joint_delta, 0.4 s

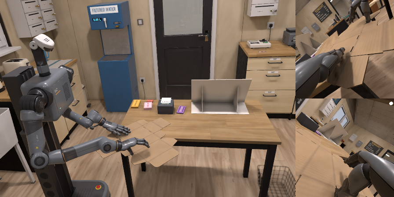R joints -3 22 -29 104 6 -23 13, 572 -110 823, 47 22 -85, 76 38 52, 93, tips 20 -3 125, 29 106 123, 6 107 125, -18 107 121. L joints -32 12 -40 118 -40 -46 44, 377 93 770, 19 -1 -98, -98 4 -19, 29, tips 58 -104 74, 33 -143 96, 6 -155 100, -22 -145 96. Torso joints 675. Base. Camera 804 -1221 1725, -12 89 -44, 99 9 -8

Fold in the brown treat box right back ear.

R469463516469478641474489t498503500i500500500m500500500r500500500 L506498503493521482493485t500500500i500501501m500516514r500501501 B500500500
